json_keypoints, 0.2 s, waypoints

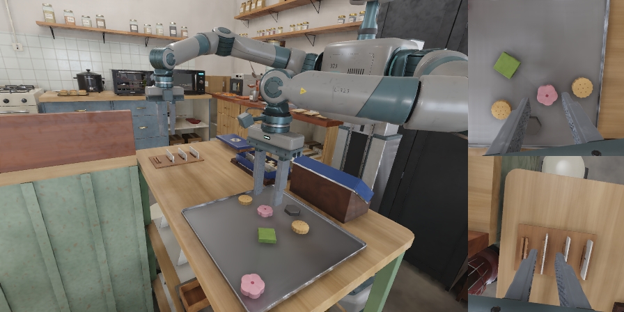R 755 -266 112, 0 0 -100, -100 -4 0, 30. L 626 213 59, 1 0 -100, 21 -98 0, 53. Base. Camera 950 603 345, -47 -81 -35, -87 48 5
{"right": {"points": [754.7, -266.0, 232.3, 779.6, -265.4, 112.3, 729.7, -267.4, 112.3]}, "left": {"points": [625.6, 213.1, 178.8, 633.9, 177.5, 58.9, 618.7, 248.5, 58.8]}, "base": [0.0, 0.0, 0.000]}

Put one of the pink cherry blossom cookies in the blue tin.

{"right": {"points": [754.7, -266.3, 232.3, 779.5, -265.6, 112.3, 729.7, -267.9, 112.4]}, "left": {"points": [625.9, 211.8, 163.8, 633.8, 176.5, 43.8, 619.0, 247.6, 43.9]}, "base": [0.5, 0.6, 0.001]}
